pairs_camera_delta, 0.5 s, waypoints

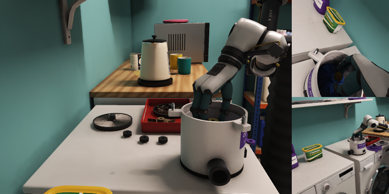R 165 55 624, 2 96 28, -89 15 -42, 38, tips 15 20 124, 24 74 126, 6 73 125, -10 41 63, -22 40 56. Base. Camera 354, -3 -96 -28

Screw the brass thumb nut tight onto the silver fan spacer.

position x=+0 y=+0 z=+0 rotation rx=-1.6 ry=-63.4 rz=-18.9 grip=+1 thumb thumb_x=+0 thumb_y=+0 thumb_z=+0 index index_x=+0 index_y=+0 index_z=+0 middle middle_x=+0 middle_y=+0 middle_z=+0 ring ring_x=+0 ring_y=+0 ring_z=+3 little little_x=+1 little_y=-1 little_z=+4 | base forward=+0 left=+0 turn_left=+0.0
